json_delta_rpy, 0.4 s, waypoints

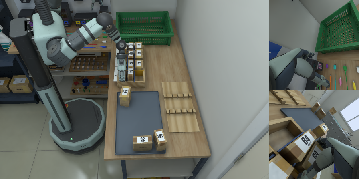R 425 -188 79, 2 1 -100, -35 -94 -1, 81, tips 12 -17 99, 18 96 99, 4 92 104, -10 92 101. L 399 391 282, 1 0 -100, -88 -47 -1, 81, tips 13 10 103, 18 -89 104, 3 -89 105, -11 -90 102. Base. Camera 165 -1146 1098, 21 61 -77, 94 -33 0

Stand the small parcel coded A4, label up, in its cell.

{"right": {"position": {"x": 0.0, "y": 0.0, "z": 25.0}, "thumb": {"thumb_x": 0.0, "thumb_y": -1.0, "thumb_z": 0.0}, "index": {"index_x": -0.1, "index_y": 0.5, "index_z": -0.3}, "middle": {"middle_x": 0.0, "middle_y": 6.0, "middle_z": -3.0}, "ring": {"ring_x": 0.0, "ring_y": 6.0, "ring_z": -3.0}}, "left": {"position": {"x": 0.0, "y": -0.4, "z": 0.2}, "rotation": {"roll": 0.1, "pitch": 0.1, "yaw": -0.8}}, "base": {"forward": 0.2, "left": 0.3, "turn_left": 0.0}}
